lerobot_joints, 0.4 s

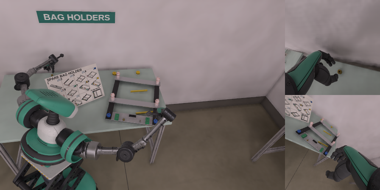R joints 129 66 -51 55 90 -116 -36, 475 -522 356, 0 1 -100, 83 56 1, 45, tips 15 17 124, 21 76 125, 4 76 125, -13 77 122, -28 79 109. L joints 124 67 -112 65 62 -86 88, 563 638 58, 0 0 -100, 0 -100 0, 34, tips 14 -23 124, 23 -72 125, 7 -72 125, -10 -40 66, -22 -39 59. Torso joints 131. Base. Camera -315 -786 1401, 62 32 -72, 55 -83 11
{"right_j1.pos": 128.6, "right_j2.pos": 66.2, "right_j3.pos": -51.2, "right_j4.pos": 55.0, "right_j5.pos": 90.1, "right_j6.pos": -115.9, "right_j7.pos": -36.4, "right_grip.pos": 46, "right_thumb_x.pos": 15.1, "right_thumb_y.pos": 16.8, "right_thumb_z.pos": 124.3, "right_index_x.pos": 21.0, "right_index_y.pos": 76.4, "right_index_z.pos": 125.0, "right_middle_x.pos": 3.6, "right_middle_y.pos": 76.4, "right_middle_z.pos": 125.1, "right_ring_x.pos": -13.0, "right_ring_y.pos": 76.8, "right_ring_z.pos": 122.0, "right_little_x.pos": -27.6, "right_little_y.pos": 78.8, "right_little_z.pos": 108.9, "left_j1.pos": 123.5, "left_j2.pos": 67.4, "left_j3.pos": -111.9, "left_j4.pos": 64.5, "left_j5.pos": 61.6, "left_j6.pos": -85.7, "left_j7.pos": 88.2, "left_grip.pos": 35, "left_thumb_x.pos": 14.4, "left_thumb_y.pos": -23.0, "left_thumb_z.pos": 123.8, "left_index_x.pos": 23.5, "left_index_y.pos": -71.5, "left_index_z.pos": 125.3, "left_middle_x.pos": 6.6, "left_middle_y.pos": -71.5, "left_middle_z.pos": 125.0, "left_ring_x.pos": -10.0, "left_ring_y.pos": -39.7, "left_ring_z.pos": 65.6, "left_little_x.pos": -21.5, "left_little_y.pos": -39.0, "left_little_z.pos": 59.5, "t1.pos": 131.0, "forward.pos": 0.0, "left.pos": 0.0, "turn_left.pos": 0.0}

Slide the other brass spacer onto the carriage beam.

{"right_j1.pos": 128.6, "right_j2.pos": 66.2, "right_j3.pos": -51.3, "right_j4.pos": 55.0, "right_j5.pos": 90.1, "right_j6.pos": -115.9, "right_j7.pos": -36.3, "right_grip.pos": 46, "right_thumb_x.pos": 15.1, "right_thumb_y.pos": 16.8, "right_thumb_z.pos": 124.3, "right_index_x.pos": 21.0, "right_index_y.pos": 76.4, "right_index_z.pos": 125.0, "right_middle_x.pos": 3.6, "right_middle_y.pos": 76.4, "right_middle_z.pos": 125.1, "right_ring_x.pos": -13.0, "right_ring_y.pos": 76.8, "right_ring_z.pos": 122.0, "right_little_x.pos": -27.6, "right_little_y.pos": 78.8, "right_little_z.pos": 108.9, "left_j1.pos": 121.7, "left_j2.pos": 68.0, "left_j3.pos": -112.1, "left_j4.pos": 65.8, "left_j5.pos": 60.9, "left_j6.pos": -84.0, "left_j7.pos": 90.3, "left_grip.pos": 35, "left_thumb_x.pos": 14.6, "left_thumb_y.pos": -23.4, "left_thumb_z.pos": 123.8, "left_index_x.pos": 23.5, "left_index_y.pos": -71.5, "left_index_z.pos": 125.3, "left_middle_x.pos": 6.5, "left_middle_y.pos": -71.6, "left_middle_z.pos": 124.9, "left_ring_x.pos": -10.1, "left_ring_y.pos": -39.7, "left_ring_z.pos": 65.7, "left_little_x.pos": -21.3, "left_little_y.pos": -39.0, "left_little_z.pos": 59.5, "t1.pos": 130.9, "forward.pos": 0.0, "left.pos": 0.3, "turn_left.pos": 0.0}
